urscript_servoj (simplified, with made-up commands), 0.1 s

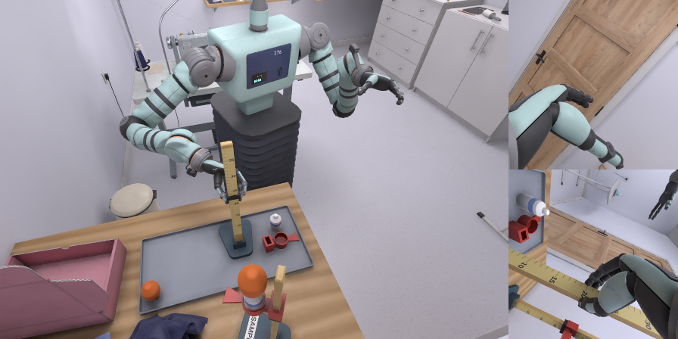R joints -4 61 12 124 78 -38 -63, 477 -361 237, 89 -21 -40, 27 96 9, 18, tips 11 23 104, 18 54 106, 5 55 105. L joints 35 16 -14 136 27 -87 136, 497 84 396, 61 -79 -5, -80 -61 -1, 81, tips 13 10 103, 18 -89 104, 3 -89 105. Torso joints 288. Base. Camera 870 -519 760, -61 35 -71, 51 86 -3
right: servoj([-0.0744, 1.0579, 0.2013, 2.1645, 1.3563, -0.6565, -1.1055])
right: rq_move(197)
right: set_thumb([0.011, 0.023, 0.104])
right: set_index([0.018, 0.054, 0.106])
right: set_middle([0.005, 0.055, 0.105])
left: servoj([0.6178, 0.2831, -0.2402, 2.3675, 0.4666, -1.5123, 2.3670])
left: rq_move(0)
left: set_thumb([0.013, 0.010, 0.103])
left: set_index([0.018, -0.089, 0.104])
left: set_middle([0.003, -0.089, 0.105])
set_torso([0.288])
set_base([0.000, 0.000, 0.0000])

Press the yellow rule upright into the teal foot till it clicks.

right: servoj([-0.0791, 1.0514, 0.1961, 2.1628, 1.3513, -0.6500, -1.1146])
right: rq_move(244)
right: set_thumb([0.013, 0.046, 0.096])
right: set_index([0.017, 0.042, 0.102])
right: set_middle([0.005, 0.043, 0.101])
set_base([0.000, 0.000, 0.0002])
